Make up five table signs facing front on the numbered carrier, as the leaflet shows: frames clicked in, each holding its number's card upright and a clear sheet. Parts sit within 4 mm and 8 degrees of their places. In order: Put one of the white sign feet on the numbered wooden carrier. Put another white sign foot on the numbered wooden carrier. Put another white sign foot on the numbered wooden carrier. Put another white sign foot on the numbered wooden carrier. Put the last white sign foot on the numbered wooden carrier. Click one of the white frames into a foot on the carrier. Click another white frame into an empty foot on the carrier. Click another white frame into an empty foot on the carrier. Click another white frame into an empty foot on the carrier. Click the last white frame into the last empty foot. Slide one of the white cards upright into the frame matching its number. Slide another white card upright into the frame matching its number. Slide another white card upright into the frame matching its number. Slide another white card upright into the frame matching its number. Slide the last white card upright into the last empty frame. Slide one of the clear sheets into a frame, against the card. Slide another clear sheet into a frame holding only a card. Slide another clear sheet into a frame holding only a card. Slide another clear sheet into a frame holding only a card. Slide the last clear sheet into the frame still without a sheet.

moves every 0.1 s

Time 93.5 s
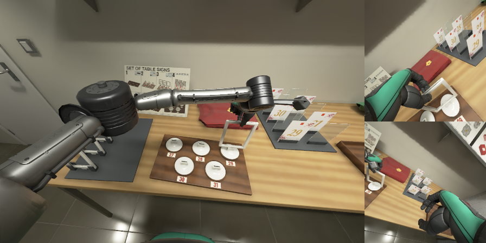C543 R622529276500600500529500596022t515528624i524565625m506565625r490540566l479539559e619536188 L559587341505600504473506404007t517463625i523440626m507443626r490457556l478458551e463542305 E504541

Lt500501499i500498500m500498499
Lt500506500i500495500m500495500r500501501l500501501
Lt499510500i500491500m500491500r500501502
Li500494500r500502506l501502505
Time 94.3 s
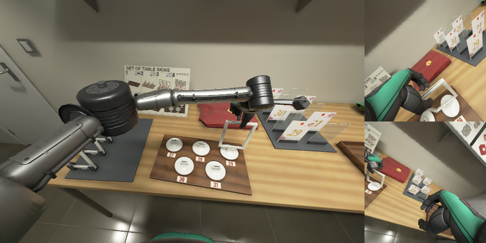C543 R622529276500600500529500596022t515528624i524565625m506565625r490540566l479539559e618536188 L559587341505600504473506404026t516474624i524433626m506433625r490460562l479461557e463542305 E504541

Lr500501503l500500502
hold
Lr500499501
Lr500499501
hold
L498493500r500500501
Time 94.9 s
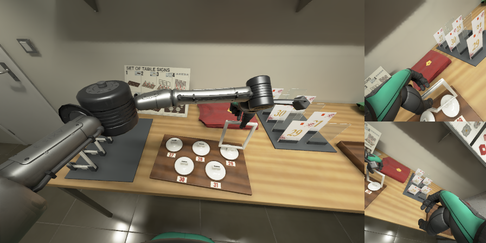C543 R622529276500600500529500596022t515528624i524565625m506565625r490540566l479539559e618536188 L559587341505600504473506404026t516474624i524433626m506433625r490460565l478461559e463542305 E504541

L495481501e496488502
L483477504
L465485508500499500500
L450495511500498500500
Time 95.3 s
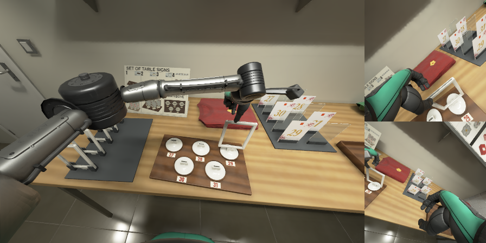C543 R622530276500600500529500596022t515528624i524565625m506565625r490540566l479539559e618536188 L549580343505600505473506404026t516474624i524433626m506433625r491460566l478461559e456539307 E504541

L444500513500498500500
L444502513499498501500e451500500
L444504513499498501500e450500496
L445503512500498501500e451500493
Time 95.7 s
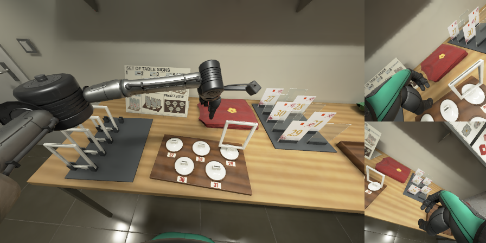C543 R622529276500600500528500596022t515528624i524565625m506565625r490540566l479539559e619536188 L527581349505600505476506403026t516474624i524433625m506433625r491460566l478461559e437540307 E504541

L445503512500498500500e453501490
L446503512499498500500
L445503513499498501500
L445503513500498501500
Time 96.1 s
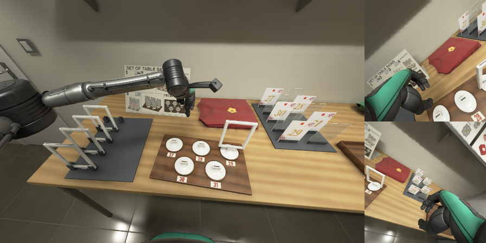C543 R622529276500600500529500596022t515528624i524565625m506565625r490540566l479539559e619536188 L505582354504600505479506402026t516474624i524433626m506433625r491460566l478461559e418540302 E504541

L445503512500497501500
L446503512e463500478
L446503512500498500500e466497477
L445503513500498500500e467497475
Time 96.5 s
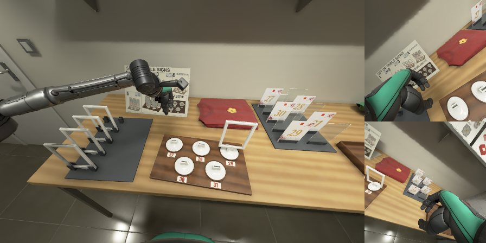C543 R622529276500600500528500596022t515528624i524565625m506565625r490540566l479539559e618536188 L483584359504600506482506402026t516474624i524433626m506433625r491460566l478461559e402541293 E504541

L445503512500498500500e471499475
L445503512500498500500e474500475
L445503512500498501500e476498475
L445503512500498501500
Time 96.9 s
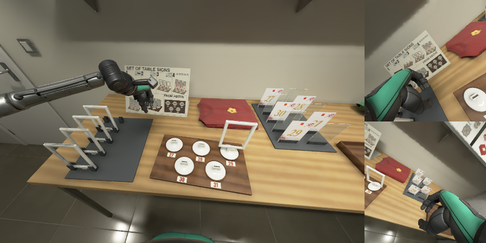C543 R622529276500600500529500596022t515528624i524565625m506565625r490540566l479539559e619536188 L461585364503600506484506401026t516474624i524433625m506433625r491460566l478461559e391540283 E504541

L445502512500498500500
L445503513500497500500
L445503513
L446503512500498500500
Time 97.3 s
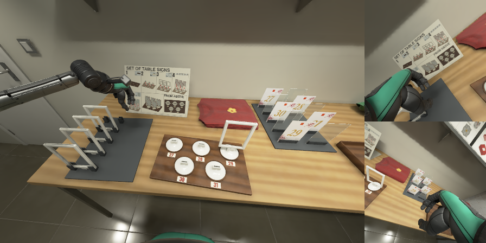C543 R622529276500600500529500596022t515528624i524565625m506565625r490540566l479539559e619536188 L439586369503600506487506401026t516474624i524433626m506433625r491460566l478461559e384540274 E504541

L446503512500498500500
L446503512500498501500
L445503513500498501500
L445503513500497500500e496496493
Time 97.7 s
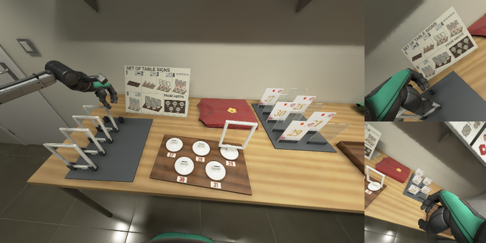C543 R622529276500600500529500596022t515528624i524565625m506565625r490540566l479539559e618536188 L417587375503600506490506401026t516474624i524433625m506433625r491460566l478461559e381540269 E504541

L445503512500496500500
L449502511
L456502510
L466502508
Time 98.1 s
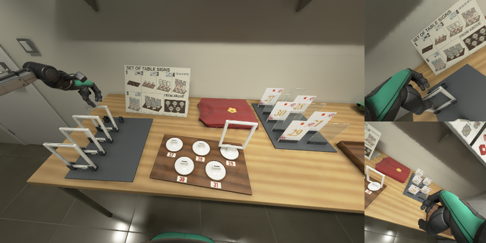C543 R622529276500600500529500596022t515528624i524565625m506565625r490540566l479539559e619535188 L398588379503600506493506400026t516474624i524433625m506433625r491460566l478461559e381539269 E504541

L478501505
L489500502
hold
hold
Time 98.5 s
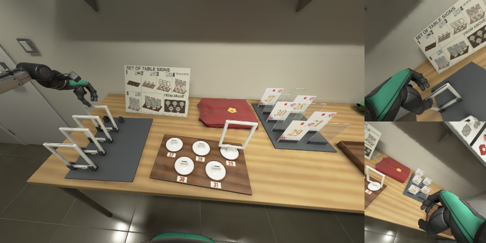C543 R622529276500600500529500596022t515528624i524565625m506565625r490540566l479539559e619535188 L393588380503600506493506400026t516474624i524433625m506433625r491460566l478461559e381540269 E504541

hold
hold
hold
L503507500500499501500
L505513500500498503500t499497500i500503500m500502500
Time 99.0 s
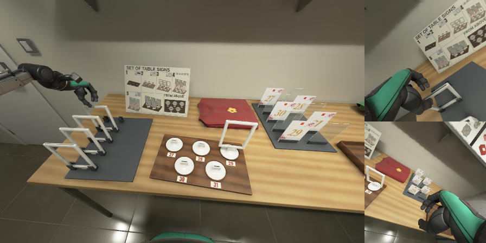C543 R622529276500600500529500596022t515528624i524565625m506565625r490540566l479539559e619535188 L394590380502600506494506400026t515474624i524433626m506433625r491460566l478461559e381540269 E504541

L505517500t499495500i500506500m500505500
L502515500
L501509499t500496500i500506500m500505500
L500503499t500496500i500506500m500505500
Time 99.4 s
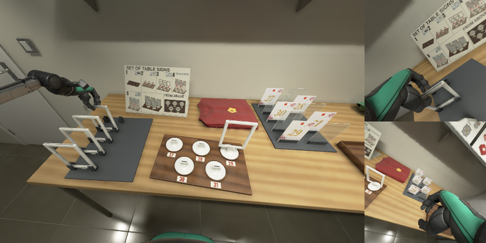C543 R622529276500600500529500596022t515528624i524565625m506565625r490540566l479539559e619535188 L395595380500600506495506400014t515468624i524440626m506439625r491460566l478461559e381541269 E504541

Lt500496500i500506500m500505500
Lt500496500i500506500m500505500
Lt500496500i500506500m500505500
Lt500500499i499501499m500505500
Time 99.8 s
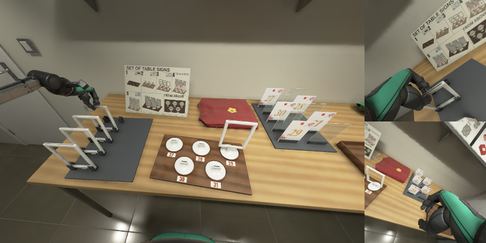C543 R622529276500600500529500596022t515528624i524565625m506565625r490540566l479539559e619535188 L395595380500600506495506400006t515466625i525445627m506445626r491460566l478461559e381541269 E504541

Lt500498500i499502499m500501500
Lt501490497i499506498m500502498r500499499
Lt502483495i498509498m500504497r500500497l501500498
Lt502480493i497511496m499507496
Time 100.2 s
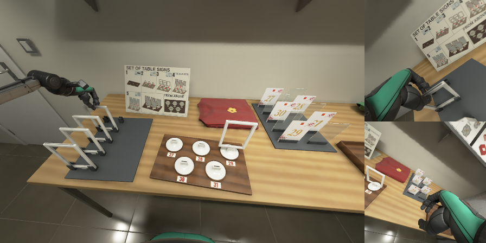C543 R622529276500600500529500596022t515528624i524565625m506565625r490540566l479539559e619535188 L395595380500600506495506400004t515465624i524446626m506445625r491460564l479461558e381541269 E504541

Lr500500497l501499497
Lm499508497r500500497
L500498500l500500498
L500488500r499500497l500500498
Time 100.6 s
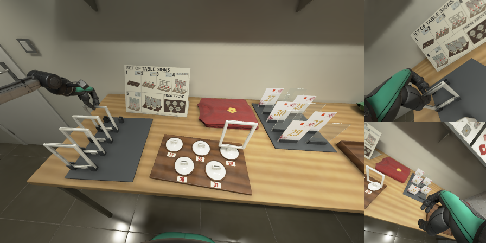C543 R622529276500600500529500596022t515528624i524565625m506565625r490540566l479539559e619535188 L395595380500600506495506400004t514465624i524446626m505446625r491460561l479460555e381541269 E504541

L500477500
L499470500m500507496r500499497l500499498
L502470500
L515475497r500499498l500499498
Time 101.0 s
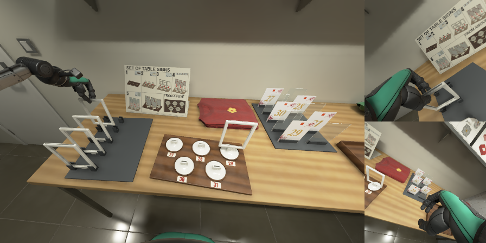C543 R622529276500600500529500596022t515528624i524565625m506565625r490540566l479539559e619535188 L395583380500600506495506400004t514465624i524447626m506446625r490459558l478459553e381539269 E504541

L531481493
L545490489500501500500
L552495488500502499500r500499499l500499499e500496500
L555498487
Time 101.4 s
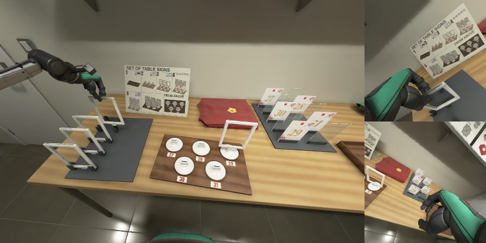C543 R622529276500600500529500596022t515528624i524565625m506565625r490540566l479539559e619536188 L413580375500600506493506400004t514465624i524447626m506446625r490459556l478458551e381538269 E504541

L555499487500502500500
L555500487r499498499
L555500487500502499500
L555499487
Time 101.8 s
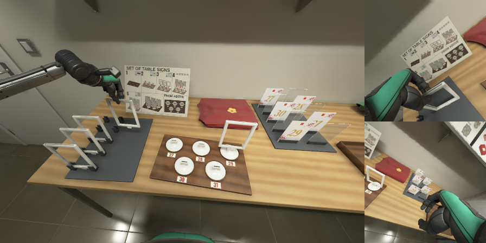C543 R622529276500600500529500596022t515528624i524565625m506565625r490540566l479539559e619536188 L436580370501600506491507401004t514465624i524447626m506446625r490457556l478458551e383538272 E504541

L555500486e511500517
L555499487499502500500e515498522
L555499487e517499523
L555500487500502499500e518501523
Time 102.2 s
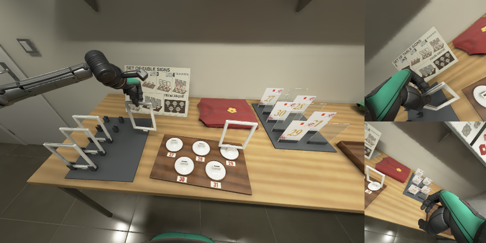C543 R622529276500600500529500596022t515528624i524565625m506565625r490540566l479539559e619536188 L458580364501600506489506401004t514465624i524447626m506446625r490457555l478458551e388538280 E504541

L556499487e521500524
L555500486500502500500
L555498487
L555499487500502500500
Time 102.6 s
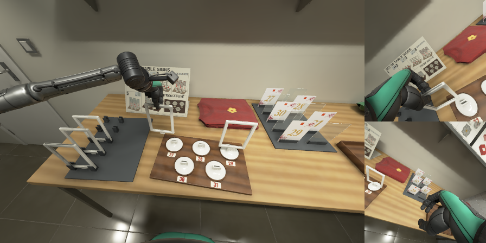C543 R622529276500600500529500596022t515528624i524565625m506565625r490540566l479539559e619535188 L480579359501600506487506401004t514465624i524447626m506446625r490457555l478458551e398538290 E504541

L555499487
L555499487500501499500e537498524
L555500487500501499500e538497522
L555499486500502499500e541498520
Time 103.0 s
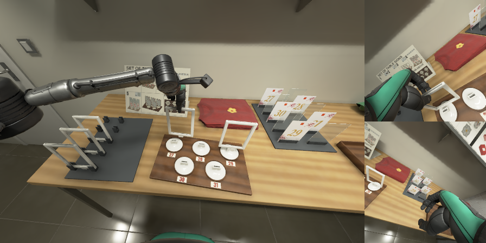C543 R622529276500600500529500596022t515528624i524565625m506565625r490540566l479539559e619535188 L502579353502600506485506401004t514465624i524447626m506446625r490457555l478458551e412538300 E504541

L554500486500503500500e541500517
L550499487e541499514
L544500489e538499511
L531500492
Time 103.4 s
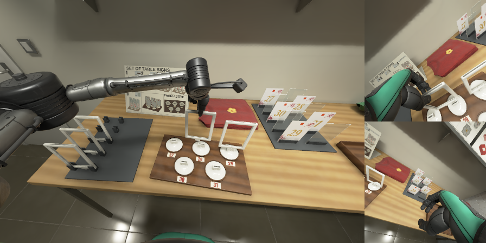C543 R622529276500600500529500596022t515528624i524565625m506565625r490540566l479539559e618535188 L521580348502600506483506402004t514465624i524447626m506446625r490457555l478458551e429538306 E504541

L519499496
L508498499
hold
hold
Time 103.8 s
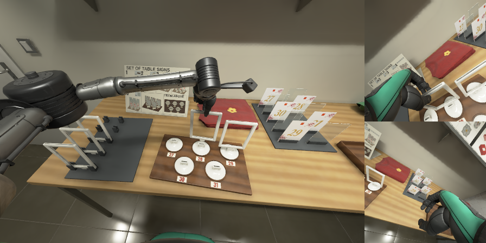C543 R622529276500600500529500596022t515528624i524565625m506565625r490540566l479539559e619535188 L525579348503600506483506402004t514465624i524447626m506446625r490457555l478458551e434538307 E504541

hold
hold
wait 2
L503505499500498501500
L506510499500496502500
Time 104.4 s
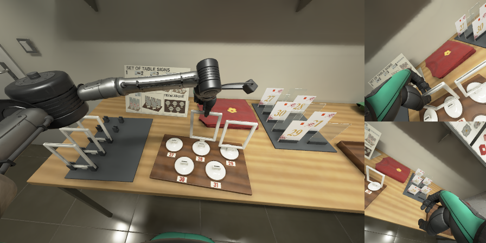C543 R622529276500600500529500596022t515528624i524565625m506565625r490540566l479539559e619535188 L525581347502600506485506401004t514465624i524447626m506446625r490457555l478458551e435538307 E504541

L506509500
L503503500500498501500i498509497
L500500500
hold
